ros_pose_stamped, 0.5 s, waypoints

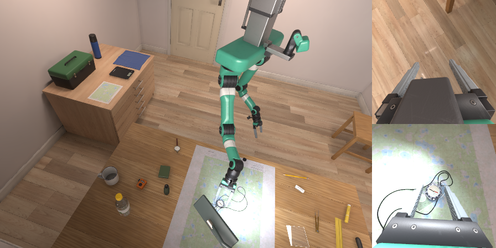R 377 -626 785, 19 -56 -81, -94 -33 0, 56. L 238 199 572, 48 0 -88, 0 -100 0, 80. Base. Camera 462 -1136 1938, -41 52 -75, 73 68 7
right_pose: {position: {x: 0.3767, y: -0.6262, z: 0.7854}, orientation: {x: 0.775, y: -0.552, z: 0.252, w: 0.179}}
right_gripper: {position: 0.0560}
left_pose: {position: {x: 0.2376, y: 0.1993, z: 0.5717}, orientation: {x: 0.969, y: 0.000, z: 0.247, w: 0.000}}
left_gripper: {position: 0.0800}
base: {forward: 0.0000, left: 0.0000, turn_left: 0.000}

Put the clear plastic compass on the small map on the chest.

right_pose: {position: {x: 0.3768, y: -0.6265, z: 0.7676}, orientation: {x: 0.775, y: -0.551, z: 0.252, w: 0.179}}
left_pose: {position: {x: 0.2376, y: 0.1993, z: 0.5716}, orientation: {x: 0.969, y: 0.000, z: 0.248, w: 0.000}}
base: {forward: 0.0003, left: 0.0000, turn_left: 0.000}
